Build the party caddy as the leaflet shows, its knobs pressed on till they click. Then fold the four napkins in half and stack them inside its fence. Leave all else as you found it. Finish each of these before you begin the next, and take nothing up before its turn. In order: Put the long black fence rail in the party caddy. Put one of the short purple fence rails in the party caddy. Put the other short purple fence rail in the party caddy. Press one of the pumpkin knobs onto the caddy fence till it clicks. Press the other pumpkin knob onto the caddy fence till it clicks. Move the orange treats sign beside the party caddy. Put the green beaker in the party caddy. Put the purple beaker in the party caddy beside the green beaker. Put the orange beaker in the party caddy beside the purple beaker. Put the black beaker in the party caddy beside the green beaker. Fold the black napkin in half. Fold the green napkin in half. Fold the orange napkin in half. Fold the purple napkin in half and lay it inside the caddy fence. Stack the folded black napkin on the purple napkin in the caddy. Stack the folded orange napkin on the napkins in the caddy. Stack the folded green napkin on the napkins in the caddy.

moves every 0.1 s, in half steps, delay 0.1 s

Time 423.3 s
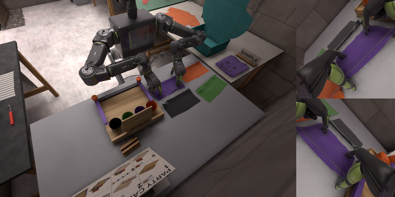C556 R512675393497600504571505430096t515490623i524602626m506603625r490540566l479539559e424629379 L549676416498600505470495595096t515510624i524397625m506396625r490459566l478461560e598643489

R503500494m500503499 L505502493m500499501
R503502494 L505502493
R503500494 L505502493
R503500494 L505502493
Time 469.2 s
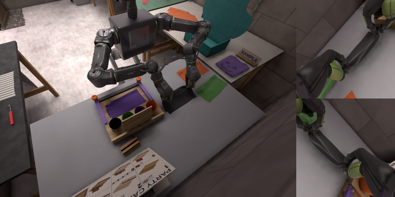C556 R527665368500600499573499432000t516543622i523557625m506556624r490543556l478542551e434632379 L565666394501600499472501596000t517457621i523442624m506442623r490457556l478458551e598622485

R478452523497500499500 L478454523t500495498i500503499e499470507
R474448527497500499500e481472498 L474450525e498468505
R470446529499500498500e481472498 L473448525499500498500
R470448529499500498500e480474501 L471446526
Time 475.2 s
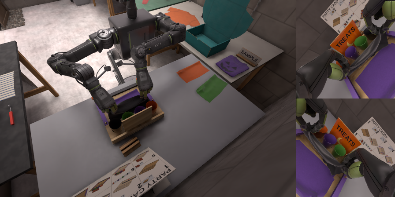C556 R454650340503600493572493431000t516543622i523557625m506556624r490543556l478542551e376628401 L492651363503600493476507597000t517456621i523442624m506442624r490457556l478458551e545606441

R485504528 L485506528
R489502522 L490502521
R494500514 L494500514
hold
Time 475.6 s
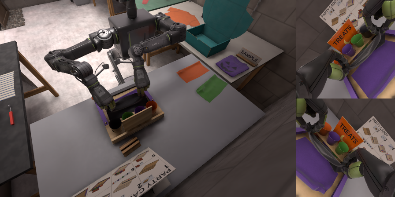C556 R450652345503600493572493431000t516543622i523557625m506556624r490543556l478542551e372627406 L489653369504600493476508597000t517456621i523442624m506442624r490457556l478458551e545605442

R500498504 L500498504
hold
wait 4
R504496503 L504498503
hold
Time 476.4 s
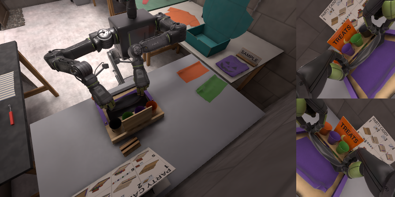C556 R450652346503600493572493431000t516543622i523557625m506556624r490543556l478542551e371627406 L489653370504600493476508597000t517456621i523442624m506442624r490457556l478458551e545605442

hold
hold
hold
R498500505497500499500 L498500505
R497504511 L497504511
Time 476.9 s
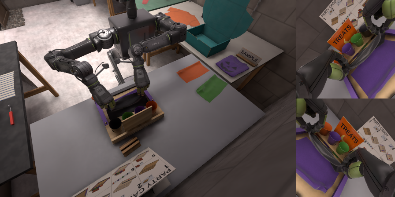C556 R451652346503600493572493431000t516543622i523557625m506556624r490543556l478542551e371627406 L489653370504600493476508597000t517456621i523442624m506442624r490457556l478458551e545605442

R491510518 L491510518499500498500
R489516522499498498500 L489516522497500499500
R486520525498498496500 L487520523497500499500
R487520527496500497500 L488522524497500499500e497518495
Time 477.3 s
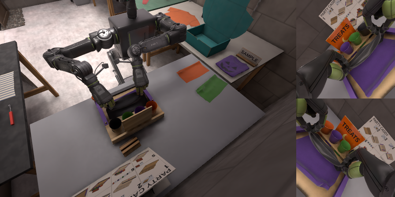C556 R449654349504600492572491431000t516543622i523557625m506556624r490543556l478542551e368626410 L487656372504600492476509597000t517456621i523442624m506442624r490457556l478458551e545606442

R487520527 L487522527e498530492
R488522524497500499500 L488522524497500499500e496526493
R488522524 L487522523496500497500
R488522524497498499500 L487524523
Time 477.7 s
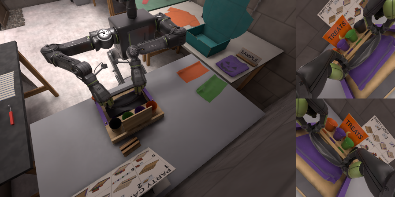C556 R446659354506599490572489431000t516543622i523557625m506556624r490543556l478542551e363624417 L484661377505599490476511596000t517456621i523442624m506442624r490457556l478458551e546611441

R489522522 L490522523499500498500
R491520518499500498500 L490520521e495526494
R493516517499500498500e490496523 L491518518499500498500e494532492
R493516517 L492518515e495526496
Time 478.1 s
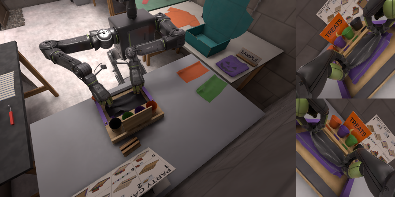C556 R443665358506599489572487432000t516543622i523557625m506556624r490543556l478542551e360621423 L482666382506599489476512596000t517456621i523442624m506442624r490457556l478458551e545614440

R492516515499500498500 L493516513497500499500e495526496
R494514514 L495516512e495528496
R497508511 L497510511e496524497
R499506507 L499506507e495518498
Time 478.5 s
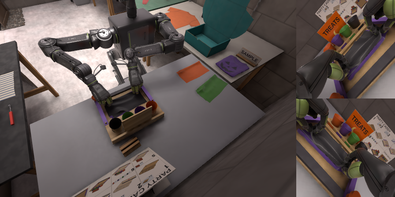C556 R441668361508599488572486432000t516543622i523557625m506556624r490543556l478542551e358620426 L480670384507599488476514596000t517456621i523442624m506442624r490457556l478458551e544620439

R499502503 L500502504e497510499
Le497502499
R501498502498500501500
hold
